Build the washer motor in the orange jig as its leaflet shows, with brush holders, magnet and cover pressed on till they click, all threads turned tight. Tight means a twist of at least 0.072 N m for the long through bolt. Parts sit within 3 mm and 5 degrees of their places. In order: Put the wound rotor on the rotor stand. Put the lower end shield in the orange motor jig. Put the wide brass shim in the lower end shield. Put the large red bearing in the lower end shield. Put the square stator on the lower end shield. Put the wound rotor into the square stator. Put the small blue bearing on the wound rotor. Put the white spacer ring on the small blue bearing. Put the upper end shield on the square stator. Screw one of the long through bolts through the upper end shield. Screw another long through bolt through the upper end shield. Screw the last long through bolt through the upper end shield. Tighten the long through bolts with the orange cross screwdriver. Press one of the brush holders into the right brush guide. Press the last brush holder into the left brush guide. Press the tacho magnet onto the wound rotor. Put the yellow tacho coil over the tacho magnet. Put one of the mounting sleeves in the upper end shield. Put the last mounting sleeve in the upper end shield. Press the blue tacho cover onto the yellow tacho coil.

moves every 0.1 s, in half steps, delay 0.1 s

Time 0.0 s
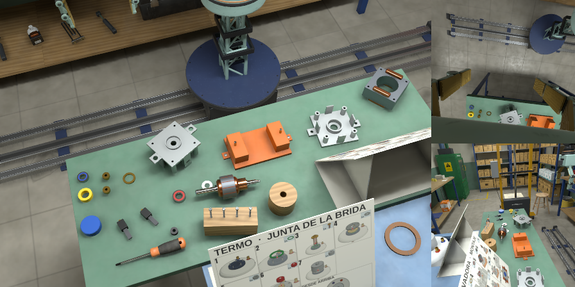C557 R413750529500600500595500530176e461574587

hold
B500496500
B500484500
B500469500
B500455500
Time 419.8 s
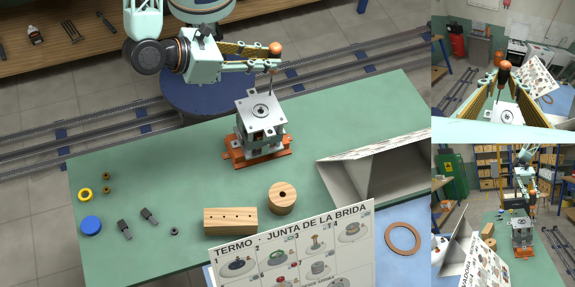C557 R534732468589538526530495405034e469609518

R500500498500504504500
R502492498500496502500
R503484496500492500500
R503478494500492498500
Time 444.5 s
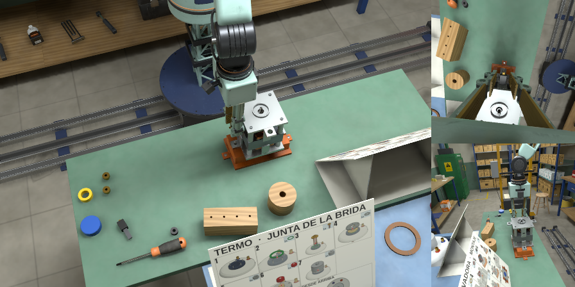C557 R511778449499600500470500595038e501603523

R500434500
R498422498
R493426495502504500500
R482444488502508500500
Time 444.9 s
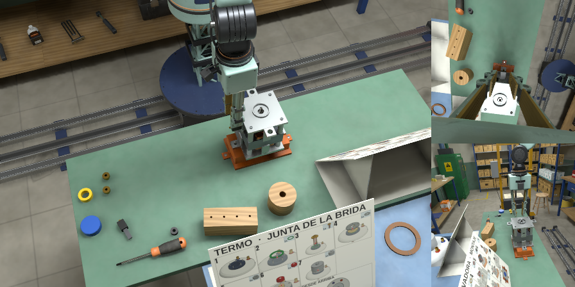C557 R511765448499600499470501595038e500596530

R463470474502516500500
R443492463502524500500
R425520449502532500500
R416538442500538500500
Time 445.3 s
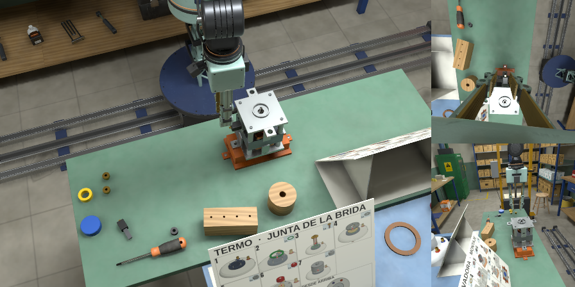C557 R503759442500600500483500599038e496595531

R414548440500538500500
R414552440498538500500
R414556440498538502500
R412556440496538502500
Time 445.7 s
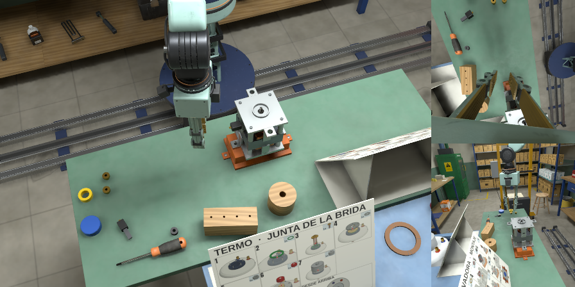C557 R486769430501600501510499600038e486605520

R412556440496538502500
R414556440496538502500
R414556440496538502500
R414556442496538502500
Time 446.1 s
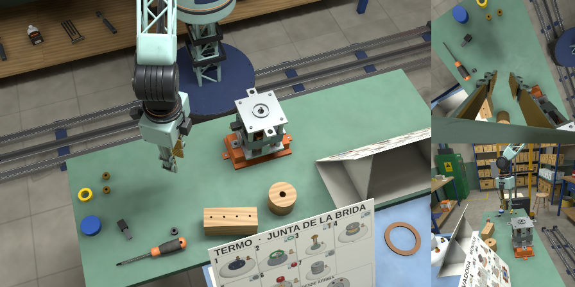C557 R468780418501600502536498593038e476619509

R414556442494538503500
R414556440494538503500
R414556440494538503500
R414556440496538502500
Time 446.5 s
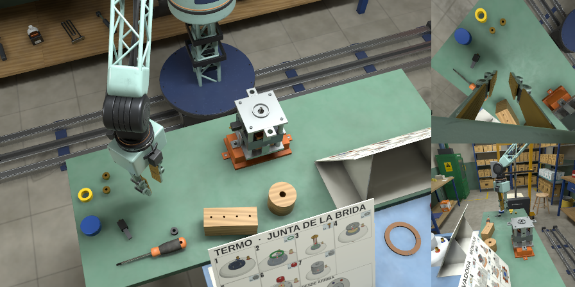C557 R451790406500600502560498580038e465635501

R416556442496536502500
R423552447496534502500
R434542456494528503500
R449534464494522503500
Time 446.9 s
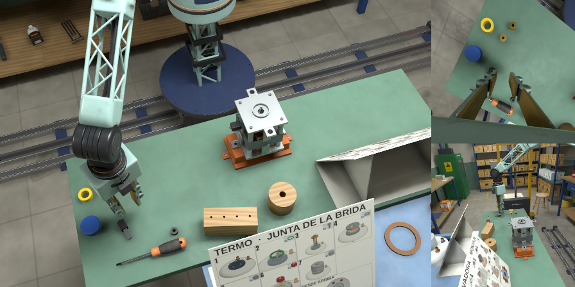C557 R435800395501600503578498563038e455655494

R465526474494516503500
R478518485496510502500
hold
hold
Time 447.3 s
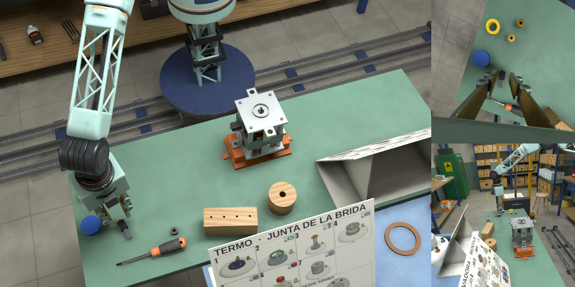C557 R428805390500600501584499555038e450665491

R500500498
hold
hold
R500514500
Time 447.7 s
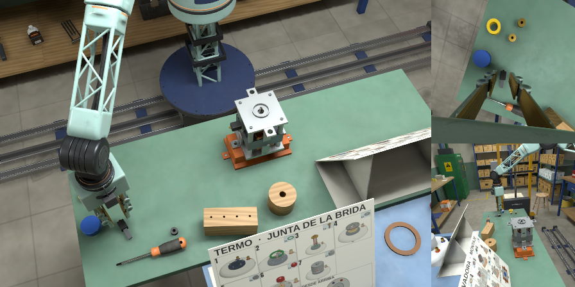C557 R428805390500600501583500555038e451665491

R502528500498498500500
R502546498
R500546500
R500538500
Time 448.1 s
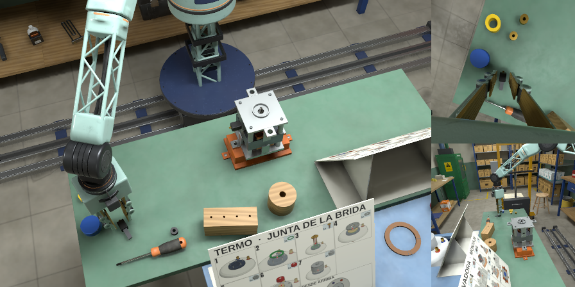C557 R428812390500600500583500556038e450669490

R500526500
R500512498
hold
hold
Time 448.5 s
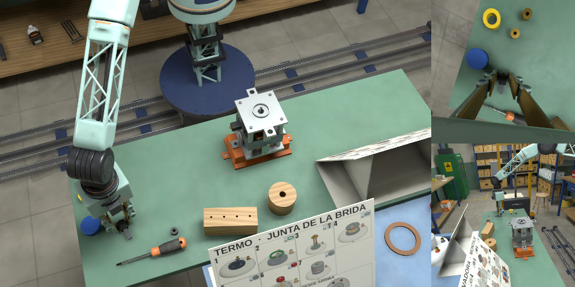C557 R428816390500600500583500556038e450672489

hold
R500500500500500500472
hold
hold
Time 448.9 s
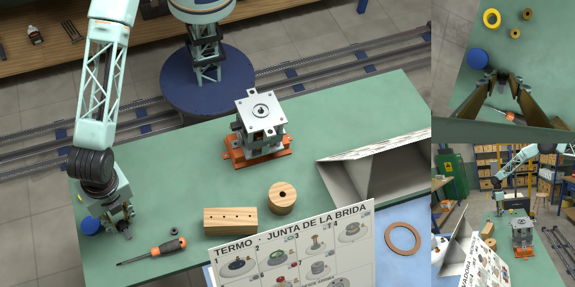C557 R428816390500600500583500556038e450672489

hold
hold
hold
R500498500
R500484502
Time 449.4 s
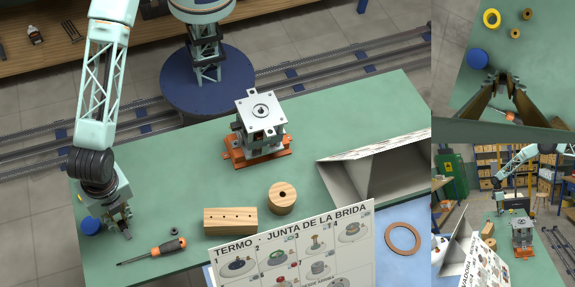C557 R428816390500600500583500556021e450672489

R504466503
R517442510500506500500
R534428518502514500500
R556422529502522500500
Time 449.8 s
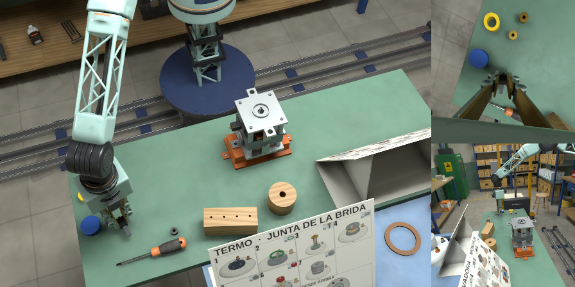C557 R430810390500600499584501555021e451665491

R573428539502528500500
R584440546504532500500
R588444548504534500500
R591450549506536497500
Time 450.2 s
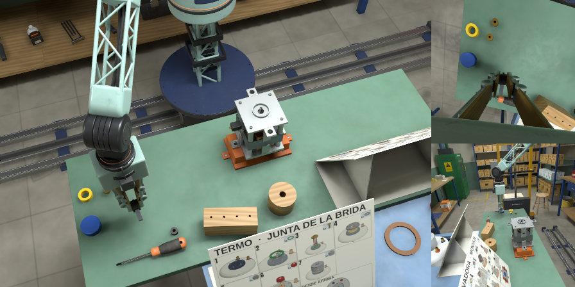C557 R445794399499600498594502535021e463641498

R593452551506536497500
R593454549504536498500
R593454549504536498500
R593454551504536498500
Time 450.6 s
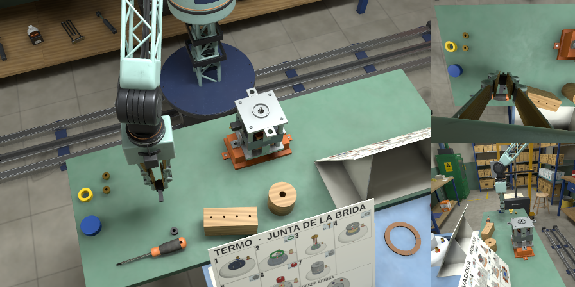C557 R462785408499600498599501513021e471629504

R593454551504536498500
R593454551504536498500
R593454549504536498500
R593454549506536497500
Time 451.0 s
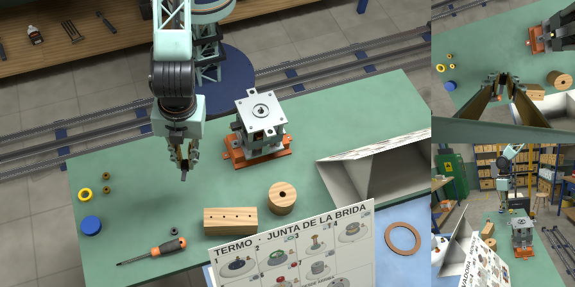C557 R483775420499600498599501484021e485613514

R591456549506536497500
R593454549504536498500
R593454549504536498500
R593454551504536498500
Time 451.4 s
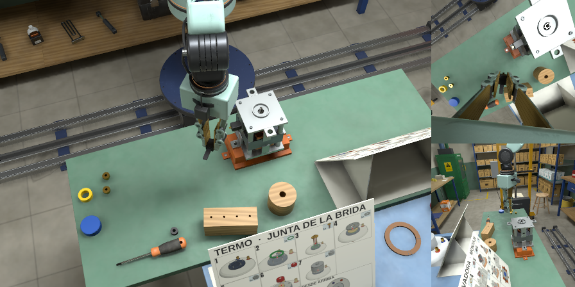C557 R499767429499600498592500462021e493605520

R593454549504536498500
R593456549504536498500
R593454551504536500500
R593454549504536500500
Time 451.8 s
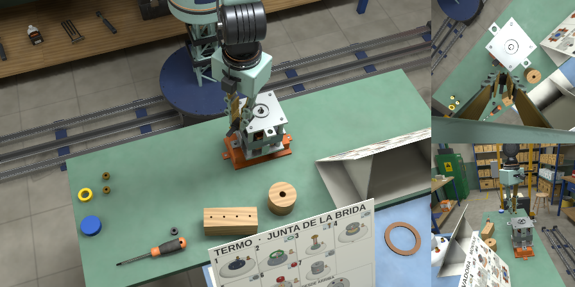C557 R518757440499600499579500439021e503596530

R593454549502536498500
R593456549502536498500
R595458551504536498500
R595468551504536498500
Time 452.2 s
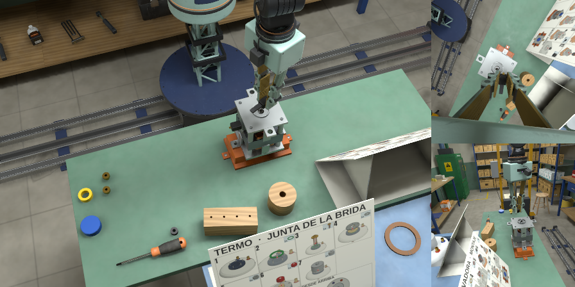C557 R536748450499600498561499421021e513589540

R591486549504536498500
R580512543502530498500
R566540532502524498500
R549572522502518498500
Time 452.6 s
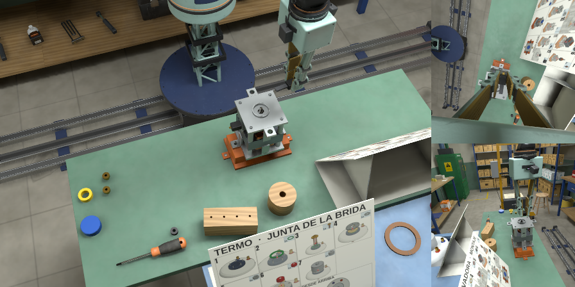C557 R556745462498600499538500407021e524587547

R532594516502514498500
R515606508
R506604501
R500588500
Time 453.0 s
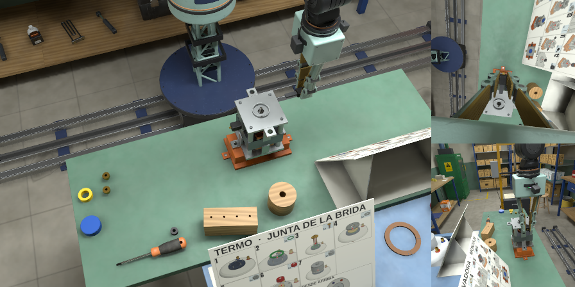C557 R562764465498600501530501405021e530597538

R498570500
R498548500498500498500
R500532500
R500514500
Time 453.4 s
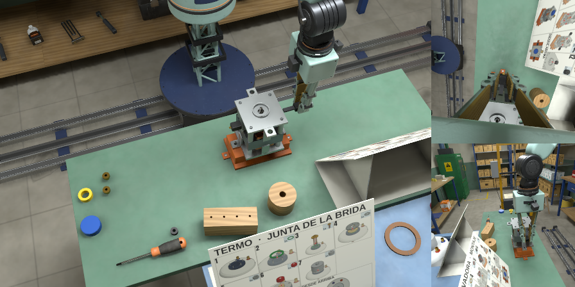C557 R562777465499600501530501405021e532602533

hold
hold
hold
R498500500
R494500499
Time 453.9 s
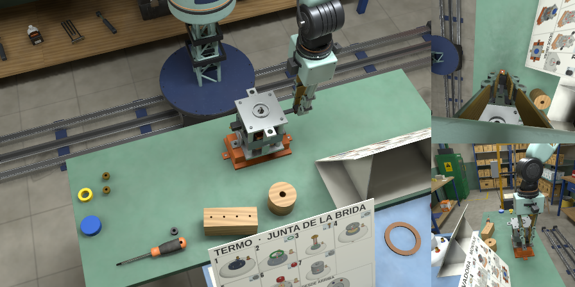C557 R562779465500600500530500405021e532603533

R490500497
R487500496
R490500497
R490500497
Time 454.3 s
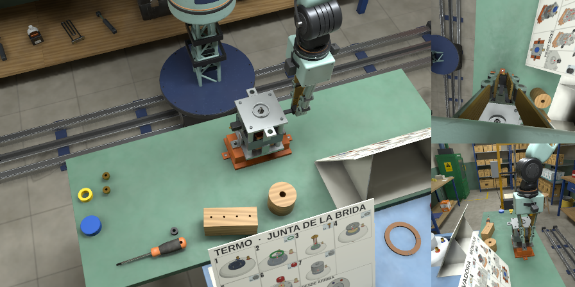C557 R560779464500600500530500405021e531602532

R490500497
R490500497
R488500497
R488500497
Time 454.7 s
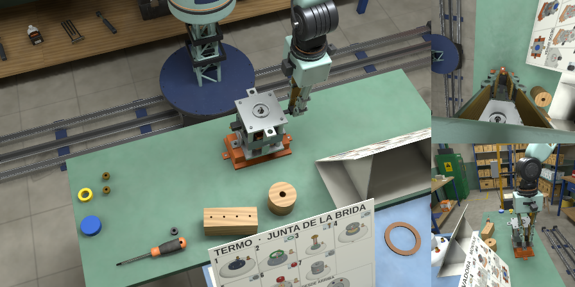C557 R558779463500600500530500405021e530602532

R487500496
R488500497
R490500497
R488500497
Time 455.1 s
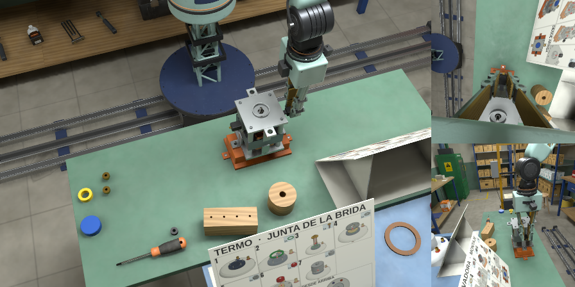C557 R555779463500600500530500405021e528602531

R487500496
R485500496
R487500496
R485500496
